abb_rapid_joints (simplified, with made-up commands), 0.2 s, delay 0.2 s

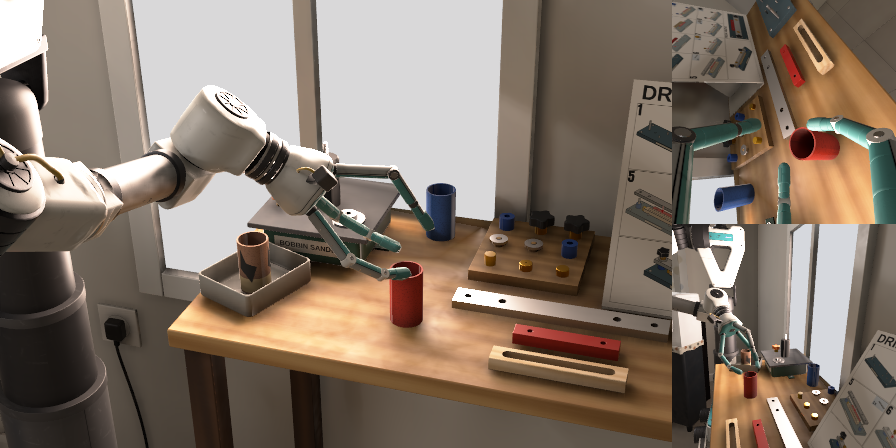R joints 55 29 -107 112 -7 -60 -94, 529 111 107, 66 41 -63, -53 -33 -78, 63, tips 0 -38 199, 33 19 200, -33 19 200. Torso joints 481. Camera 969 -990 777, -39 79 -47, 91 42 -3
MoveAbsJ [54.6,28.7,-107.0,112.3,-7.2,-59.5,-94.4], v10, fine, tool0;
g_MoveTo 62.9;
Set_thumb [0.0,-37.7,199.3];
Set_index [32.8,19.0,199.6];
Set_middle [-32.8,19.1,199.7];
Set_torso [480.9];

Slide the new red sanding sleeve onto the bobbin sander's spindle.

MoveAbsJ [54.0,28.9,-107.1,111.9,-8.2,-59.1,-93.9], v20, fine, tool0;
g_MoveTo 63.2;
Set_thumb [0.0,-37.7,199.9];
Set_index [32.3,19.4,199.7];
Set_middle [-33.0,19.4,199.7];
